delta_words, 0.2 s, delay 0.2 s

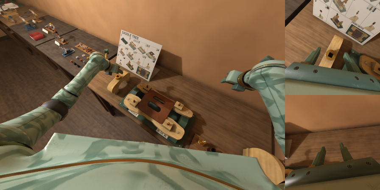R 448 376 321, 29 79 54, 88 0 -48, 45. L -189 481 520, 16 82 55, 96 1 -30, 75. Base. Camera 651, 0 84 55, 100 0 0

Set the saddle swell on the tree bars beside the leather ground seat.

R right 1 tipaway 0 L left 1 down 10 tipaway 0 B500500500
